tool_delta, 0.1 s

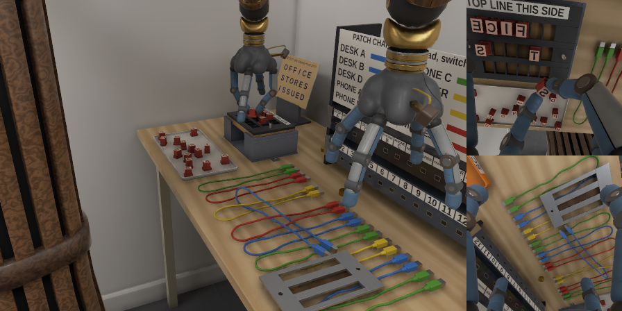R 259 333 647, 0 100 0, -69 0 73, 195, tips 0 -110 179, 109 0 179, 0 109 179, -109 0 179. L 57 397 1207, 0 100 0, 96 0 -27, 15, tips 0 18 179, 135 0 167, 0 -17 179, -137 0 164. Camera 550, 0 42 91, 100 0 0

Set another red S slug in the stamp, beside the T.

R500500500500500500500t500500500m500500500 L513516497500500459485t500499500i506500495m500503499r500500500
